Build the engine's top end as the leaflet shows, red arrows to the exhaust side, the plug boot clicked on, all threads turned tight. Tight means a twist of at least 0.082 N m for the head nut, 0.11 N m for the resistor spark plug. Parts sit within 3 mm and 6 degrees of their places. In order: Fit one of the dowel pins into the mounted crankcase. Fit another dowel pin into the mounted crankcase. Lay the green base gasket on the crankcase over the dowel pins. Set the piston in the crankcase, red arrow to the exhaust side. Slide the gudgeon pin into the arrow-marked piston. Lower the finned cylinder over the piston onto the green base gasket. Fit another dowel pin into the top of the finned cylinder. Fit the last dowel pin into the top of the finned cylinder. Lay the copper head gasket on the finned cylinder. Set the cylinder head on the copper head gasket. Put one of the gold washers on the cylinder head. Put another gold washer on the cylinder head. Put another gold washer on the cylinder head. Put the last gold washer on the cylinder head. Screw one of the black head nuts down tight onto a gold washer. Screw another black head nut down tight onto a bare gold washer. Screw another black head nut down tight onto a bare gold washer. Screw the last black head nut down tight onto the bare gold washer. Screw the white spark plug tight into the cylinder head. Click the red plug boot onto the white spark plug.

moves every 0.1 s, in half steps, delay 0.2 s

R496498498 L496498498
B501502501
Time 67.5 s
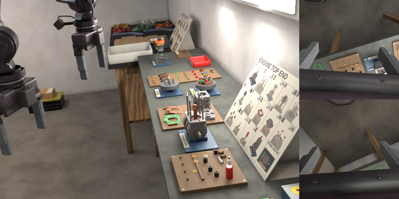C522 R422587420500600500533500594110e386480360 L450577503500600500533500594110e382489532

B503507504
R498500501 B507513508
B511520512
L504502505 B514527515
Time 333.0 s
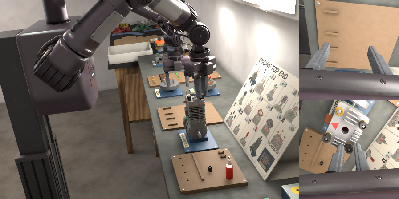C522 R535615527500600500572500569018e490514470 L519630594500600500600500508069e464534638

hold
R499500498500500500482
hold
R498498497
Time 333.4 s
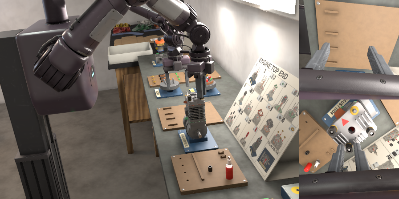C522 R535615527500600500551500586018e489512471 L519630594500600500600500508069e464534638

hold
R498498497
hold
R498498497502508499500
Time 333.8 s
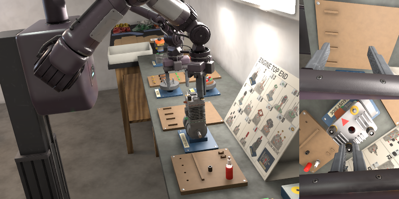C522 R535615527500600500551500586012e489512471 L519630594500600500600500508069e464534638

R498498497502544499500
R498498497500584500500
R499498498500602500500
R499498498500604500500
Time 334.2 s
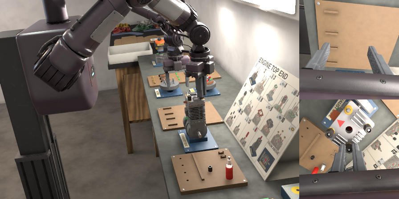C522 R535615527500600500570500572011e490513470 L519630594500600500600500508069e464534638

R499498498502604499500
R499498498502606499500
R499498498500606500500
R499498498502604499500
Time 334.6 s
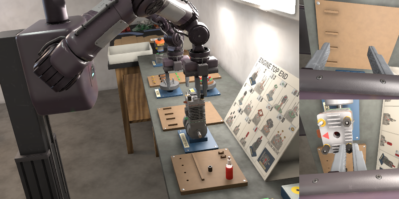C522 R535615527500600500600500500011e494519467 L519630594500600500600500508069e464534638

R499498498502604499500
R498498497502606499500e512520496
R498498497502606499500e504508502
R498498497500604500500e499500506
